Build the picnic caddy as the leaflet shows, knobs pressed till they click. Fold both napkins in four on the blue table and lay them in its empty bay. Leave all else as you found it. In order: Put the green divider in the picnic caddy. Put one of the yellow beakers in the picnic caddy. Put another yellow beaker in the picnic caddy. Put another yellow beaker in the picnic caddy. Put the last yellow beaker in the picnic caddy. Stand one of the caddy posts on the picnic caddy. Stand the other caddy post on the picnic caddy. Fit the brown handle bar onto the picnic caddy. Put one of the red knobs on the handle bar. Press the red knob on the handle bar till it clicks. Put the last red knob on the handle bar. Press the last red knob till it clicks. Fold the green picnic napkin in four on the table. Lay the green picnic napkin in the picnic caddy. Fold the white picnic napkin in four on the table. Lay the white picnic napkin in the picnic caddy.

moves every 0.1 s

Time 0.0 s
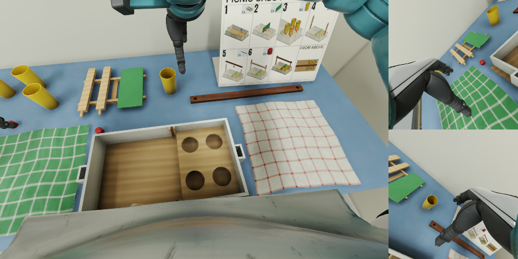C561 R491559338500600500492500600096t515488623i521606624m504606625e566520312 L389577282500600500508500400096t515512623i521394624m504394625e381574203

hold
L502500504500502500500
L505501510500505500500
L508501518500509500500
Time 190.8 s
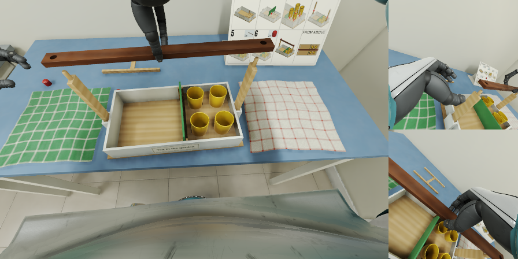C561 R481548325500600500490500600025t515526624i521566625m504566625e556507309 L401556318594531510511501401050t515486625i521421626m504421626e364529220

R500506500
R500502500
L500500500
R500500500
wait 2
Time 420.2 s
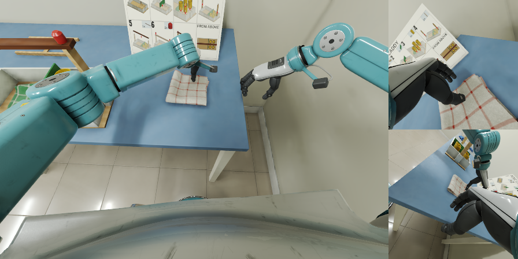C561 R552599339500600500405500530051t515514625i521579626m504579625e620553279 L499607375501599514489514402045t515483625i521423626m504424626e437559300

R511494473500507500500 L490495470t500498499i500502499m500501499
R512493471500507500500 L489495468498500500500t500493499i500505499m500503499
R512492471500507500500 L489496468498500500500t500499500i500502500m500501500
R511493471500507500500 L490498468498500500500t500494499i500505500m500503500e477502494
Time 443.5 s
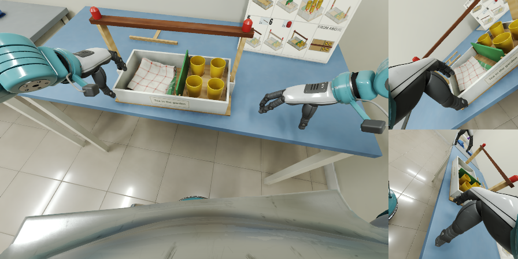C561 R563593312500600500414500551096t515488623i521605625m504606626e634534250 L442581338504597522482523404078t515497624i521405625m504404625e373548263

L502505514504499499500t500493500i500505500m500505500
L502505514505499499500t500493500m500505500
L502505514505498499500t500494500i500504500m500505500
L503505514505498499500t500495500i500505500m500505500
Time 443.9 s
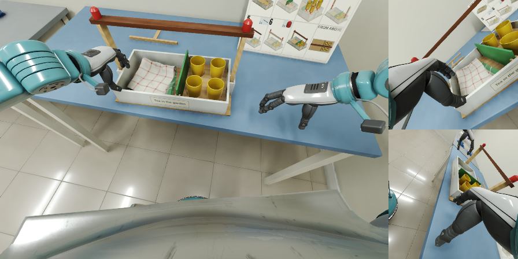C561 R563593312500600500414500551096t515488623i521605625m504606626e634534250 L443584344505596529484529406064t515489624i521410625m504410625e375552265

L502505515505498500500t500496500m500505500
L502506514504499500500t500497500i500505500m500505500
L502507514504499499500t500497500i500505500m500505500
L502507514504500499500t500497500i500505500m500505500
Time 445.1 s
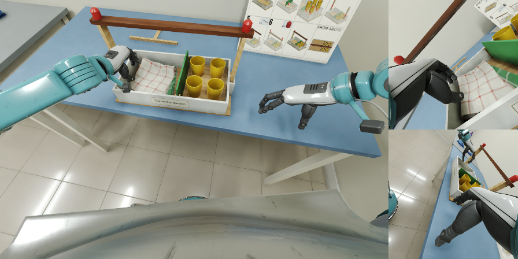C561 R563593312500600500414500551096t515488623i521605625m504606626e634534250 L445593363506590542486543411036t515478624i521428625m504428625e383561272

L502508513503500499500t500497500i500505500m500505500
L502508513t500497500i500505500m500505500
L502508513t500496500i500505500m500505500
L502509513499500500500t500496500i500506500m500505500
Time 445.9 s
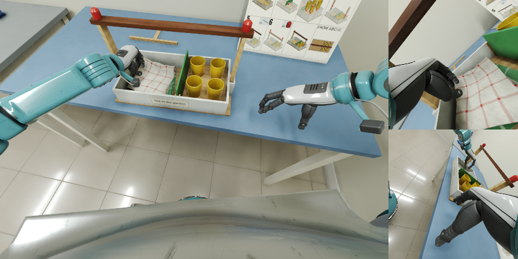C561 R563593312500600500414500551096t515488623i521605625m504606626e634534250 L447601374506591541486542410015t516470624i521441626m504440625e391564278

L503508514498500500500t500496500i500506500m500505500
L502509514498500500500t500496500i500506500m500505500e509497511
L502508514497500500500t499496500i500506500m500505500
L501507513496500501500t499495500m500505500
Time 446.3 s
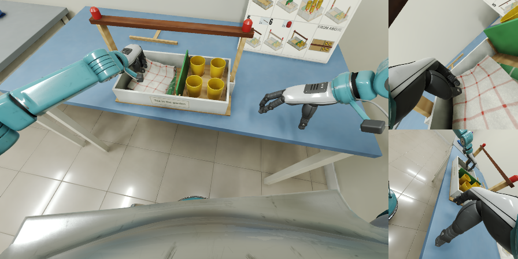C561 R563593312500600500414500551096t515488623i521605625m504606626e634534250 L448604380506592538486538409004t515466624i521448626m504446626e395563283

L501506512496500501500t500495500m500505500
L500505509497500500500t500495500
L500504506498500500500t500495500
L500501504t500495500
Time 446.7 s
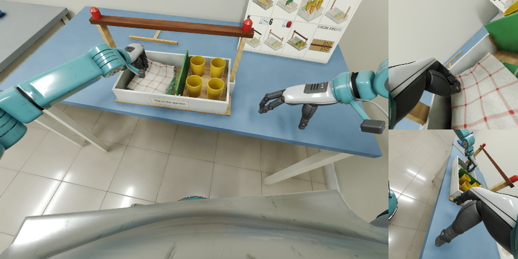C561 R563593312500600500414500551096t515488623i521605625m504606626e634534250 L448606384506594534485534407000t515461625i521449626m504450626e399562286

Lt500497499i500502499m500501499
L500500500t501494498i500504498m500502499
Lt500497499i500503499m500501500
Lt501496499m500501500
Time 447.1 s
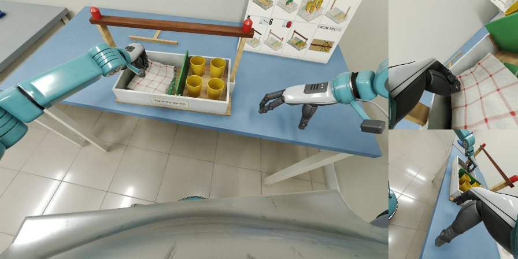C561 R563593312500600500414500551096t515488623i521605625m504606626e634534250 L448606384506594534485534407000t515459624i522449626m504451625e399562286

Li499503499
L500501501499500500500
L500502503t500497499
L500503504499499501500
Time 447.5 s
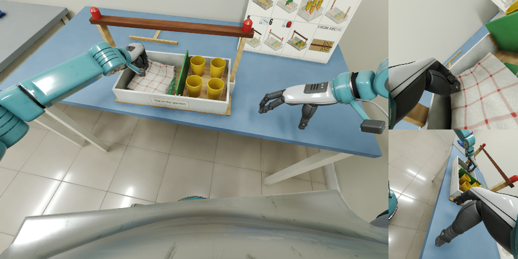C561 R563593312500600500414500551096t515488623i521605625m504606626e634534250 L448607385505594533486533407000t515459624i521449626m504451625e400562287

L500503505499499501500
L500503505499500500500i500503499
L500504504498500500500
L500504503i500506498m500502499
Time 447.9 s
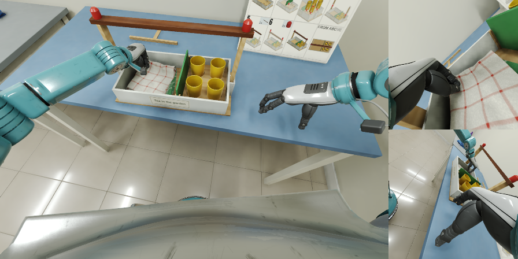C561 R563593312500600500414500551096t515488623i521605625m504606626e634534250 L448608386505595531486531406000t515459624i521449626m504451625e402561288

L500504503t501494498i499508498m500503499
L501504503499500500500
L501505502
L500505502
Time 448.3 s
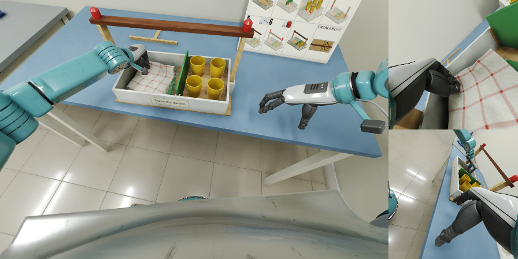C561 R563593312500600500414500551096t515488623i521605625m504606626e634534250 L449610387505595530486530406000t514460624i521452625m504452625e403561289

L500506502i500505498
L500505501
L501505501
L500505501499500501500m501502499
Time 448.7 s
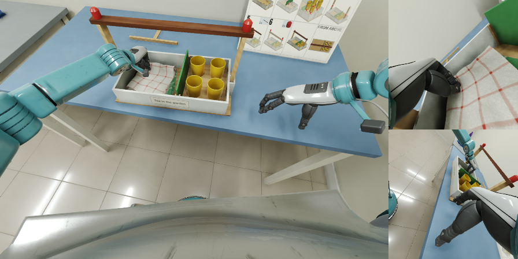C561 R563593312500600500414500551096t515488623i521605625m504606626e634534250 L449613388504595529486530406000t514461625i521453625m504453625e405562290

L500506501
L500504501
hold
hold
hold
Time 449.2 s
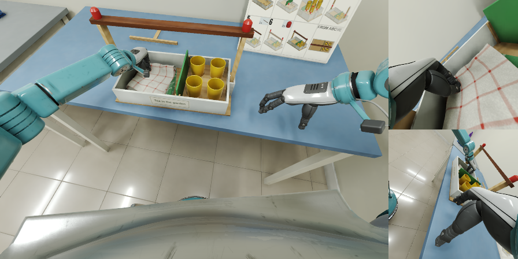C561 R563593312500600500414500551096t515488623i521605625m504606626e634534250 L449614388504596529486529405000t514461624i521453625m505453625e406563290

L500496499501500499500
L500489498502500499500
L500482495504500499500
L500478491505500499500
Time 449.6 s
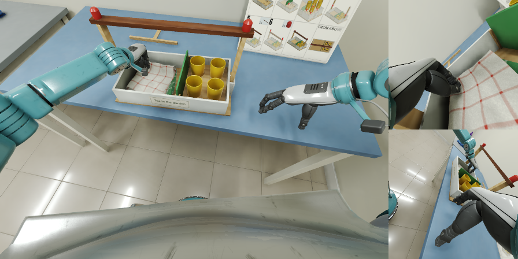C561 R563593312500600500414500551096t515488623i521605625m504606626e634534250 L449608387505594533486533407000t514461625i521453625m505453625e403562289

L499481484506500499500
L499485479506501499500e479501484
L499488477506500498500t501498499i500498501m499496501e480502483
L499488476505500499500t501507500i500487502m499485502
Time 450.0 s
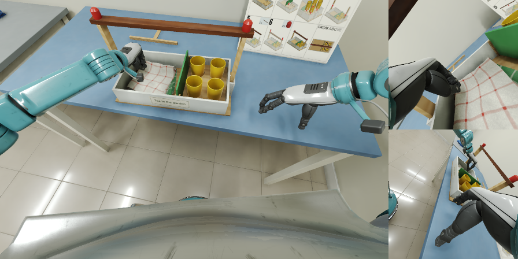C561 R563593312500600500414500551096t515488623i521605625m504606626e634534250 L448601378507591541487542410000t514461624i521452625m504451625e395563282

L498489476504500499500t501514500i500484501m500481501
L497489476503500499500t501502500i500493500m500496500
L497489477502500500500t501500500i500495499m500499499
L497488477502500500500t500502500i500493499m500497499
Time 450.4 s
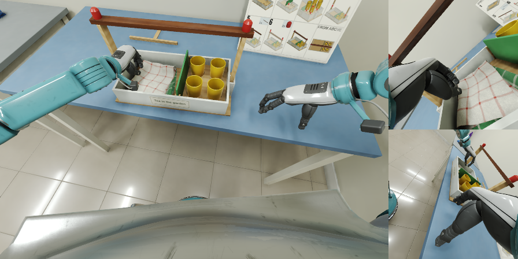C561 R563593312500600500414500551096t515488623i521605625m504606626e634534250 L447596368507589545487546412011t515466625i521441626m504441625e388564275

L497488477500500500500t500510500i500487500m500488500
L497488478497500500500t500516500i500484500m500484500
L497488478496501501500t500518500i500482500m500482500
L496487478496501501500t500519500i500482500m500482500
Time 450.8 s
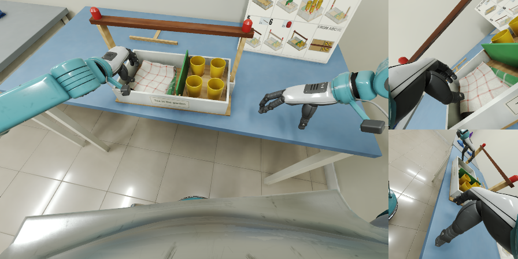C561 R563593312500600500414500551096t515488623i521605625m504606626e634534250 L446591358507590543486543411046t515483625i521422626m504422625e382561270

L496487478496500500500t500519500i500482500m500482500
L496487478495500500500t500519500i500482500m500482500e490486493
L496488478494500501500t500519499i500485500m500482500e490484494
L495489478494501501500t500514498i500489499m500485500
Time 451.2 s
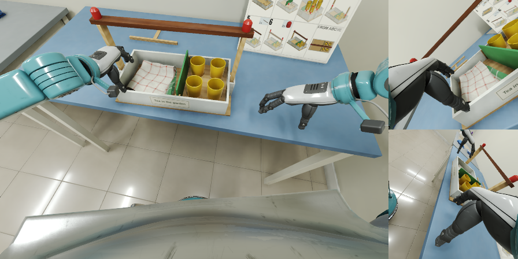C561 R563593312500600500414500551096t515488623i521605625m504606626e634534250 L444585348506593536486536408093t515507624i521400626m504400626e377555267

L495491477493502502500i500492498
L494492477492502502500
L495492477491502501500
L495493477491503501500
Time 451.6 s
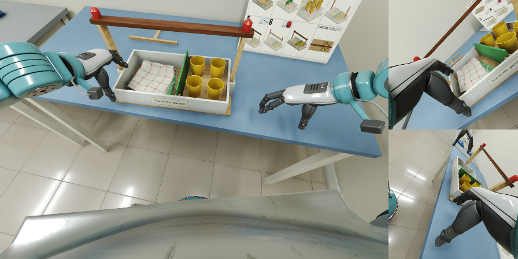C561 R563593312500600500414500551096t515488623i521605625m504606626e634534250 L441582338505597524482525405096t515512623i521397625m504393626e374550263

L495493479492503502500
L495494481492502502500
L497495485494501501500
L497497489496501501500
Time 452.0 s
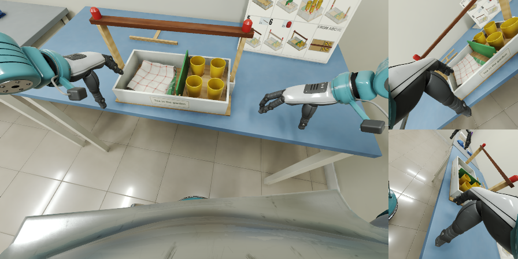C561 R563593312500600500414500551096t515488623i521605625m504606626e634534250 L440580330503599515479515403096t515512623i521397625m504393626e371546260

hold
L499499499499500500500
hold
hold
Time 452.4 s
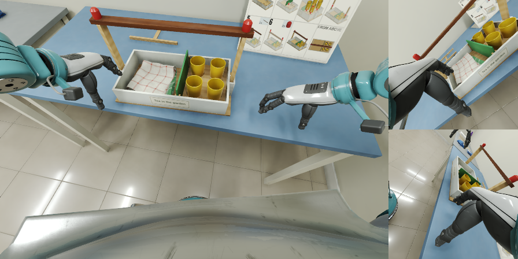C561 R563593312500600500414500551096t515488623i521605625m504606626e634534250 L439579329503599513478514403096t515512623i521397625m504393626e371545259

hold
hold
hold
hold
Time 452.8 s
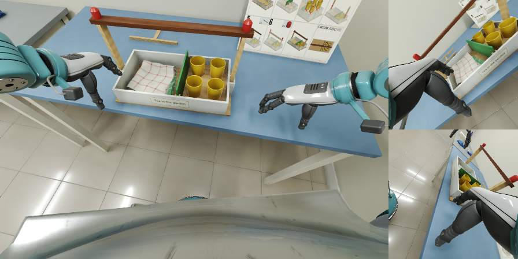C561 R563593312500600500414500551096t515488623i521605625m504606626e634534250 L439579329503599513479514403096t515512623i521397625m504393626e371545259

hold
hold
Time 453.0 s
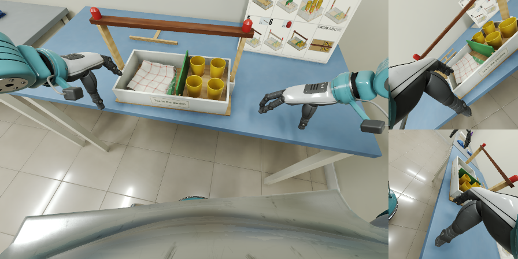C561 R563593312500600500414500551096t515488623i521605625m504606626e634534250 L439579329503599513479514403096t515512623i521397625m504393626e371545259

hold
hold
hold
hold
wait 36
done
